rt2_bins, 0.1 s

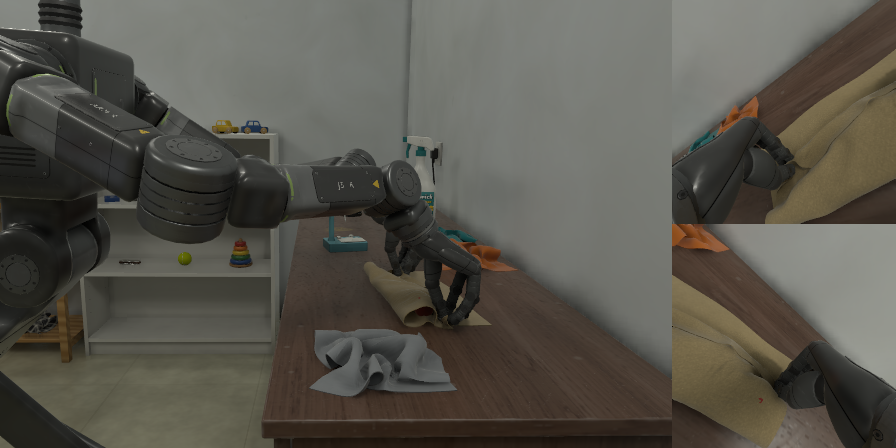R 643 -169 820, 0 1 -100, 99 11 0, 0, tips 15 39 125, 19 47 124, 3 50 127, -13 47 122, -28 49 110. L 615 71 820, 0 0 -100, -99 -12 0, 0, tips 15 -34 125, 21 -48 125, 5 -49 126, -13 -47 122, -27 -49 109. Base. Camera 429 -964 1108, 5 98 -18, 100 -4 1

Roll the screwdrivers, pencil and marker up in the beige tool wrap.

0 127 128 128 128 128 128 255 128 128 128 128 128 128 128 128 128 128 128 128 128 128 128 127 128 128 128 128 128 255 128 128 128 128 128 128 128 128 128 128 128 128 128 128 128 128 128 128
